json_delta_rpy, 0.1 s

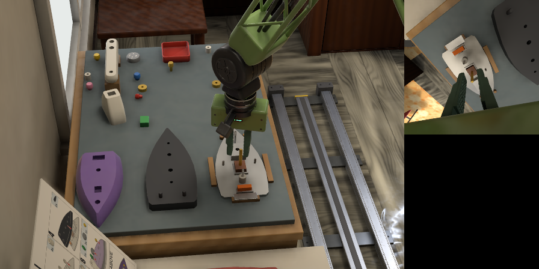R 721 11 87, 0 0 -100, 84 54 0, 24. Base. Camera 49 839 1054, 52 -55 -65, -73 -68 0

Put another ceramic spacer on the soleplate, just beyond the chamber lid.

{"arm": {"position": {"x": 20.6, "y": -7.5, "z": 7.2}, "grip": 0.26}}
